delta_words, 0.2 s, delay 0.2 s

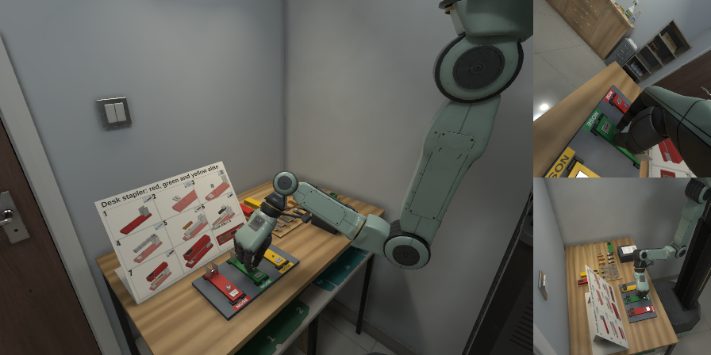R -55 555 614, -14 98 11, -70 -2 -71, 0, tips 19 43 149, 22 68 150, 8 53 79, -13 50 71. Base. Camera 1383, -1 41 91, 100 2 0

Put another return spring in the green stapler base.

R down 5t501506498i500494498m500500500r500499500 B500500500
